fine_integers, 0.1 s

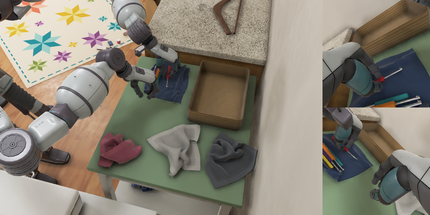R 719 16 106, 1 0 -100, 93 37 1, 13, tips 22 41 153, 30 75 154, 6 75 154. L 777 219 47, 6 1 -100, -99 -15 -6, 9, tips 21 -42 154, 30 -70 155, 5 -72 155. Camera 1004 -855 1079, -16 63 -76, 97 23 -1
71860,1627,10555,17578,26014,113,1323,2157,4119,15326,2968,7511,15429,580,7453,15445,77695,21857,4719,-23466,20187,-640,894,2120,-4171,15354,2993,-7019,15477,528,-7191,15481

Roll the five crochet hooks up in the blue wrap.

71818,1656,10552,17576,26005,109,1303,2172,4151,15316,2937,7546,15421,587,7382,15429,75338,21907,4731,-22724,20249,-1303,0,2151,-4962,15164,2964,-6526,15326,543,-6937,15388
